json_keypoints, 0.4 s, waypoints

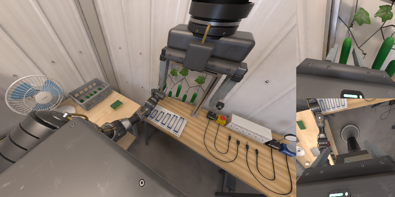R 312 55 622, 0 0 -100, 0 -100 0, 110. L 733 263 234, 98 -5 19, -5 -100 0, 45. Base. Camera 118 42 782, 57 35 -74, 52 -85 0
{"right": {"points": [311.5, 54.9, 741.5, 311.5, 119.9, 621.6, 311.6, -10.1, 621.5]}, "left": {"points": [615.4, 268.6, 211.2, 731.6, 230.5, 233.7, 734.6, 295.8, 233.9]}, "base": [0.0, 0.0, 0.000]}

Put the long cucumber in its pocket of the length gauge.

{"right": {"points": [311.5, 55.1, 741.5, 311.5, 120.2, 621.6, 311.6, -9.8, 621.5]}, "left": {"points": [622.0, 267.5, 208.3, 738.4, 243.7, 233.9, 740.0, 281.1, 233.8]}}
